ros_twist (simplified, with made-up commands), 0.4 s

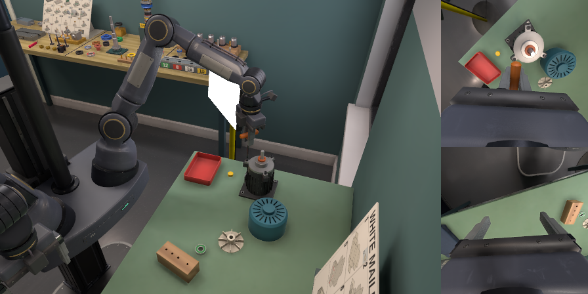R 318 -289 1082, 0 0 -100, 0 100 0, 110. L 444 416 1042, 0 0 -100, 86 -51 0, 15. Camera 841 -414 1751, -41 66 -63, 85 52 0

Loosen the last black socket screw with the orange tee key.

right_twist: {linear: {x: 0.000, y: 0.000, z: 0.000}, angular: {x: 0.00, y: 0.00, z: 0.00}}
right_gripper: {position: 0.110}
left_twist: {linear: {x: 0.000, y: -0.001, z: -0.019}, angular: {x: 0.01, y: -0.01, z: -0.59}}
left_gripper: {position: 0.000}
